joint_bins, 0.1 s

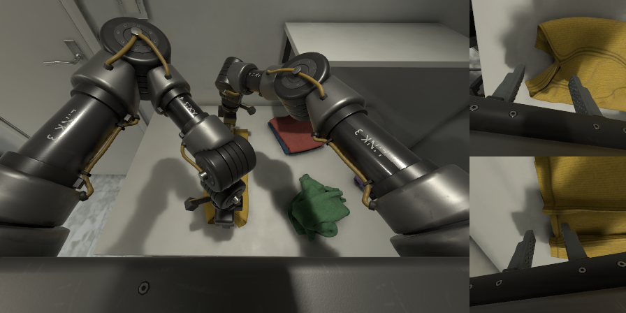R joints 93 -14 -127 42 -53 23 64, 676 33 37, 18 13 -97, -98 -4 -19, 41. L joints 100 -10 -112 133 -67 -9 137, 286 23 43, 3 0 -100, 100 -4 3, 67. Torso joints 668. Base. Head 0 54. Camera 124 0 573, 58 0 -81, 0 -100 0

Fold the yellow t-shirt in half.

132 131 131 134 125 127 129 94 132 129 131 131 129 131 130 163 128 128 128 128 128 128
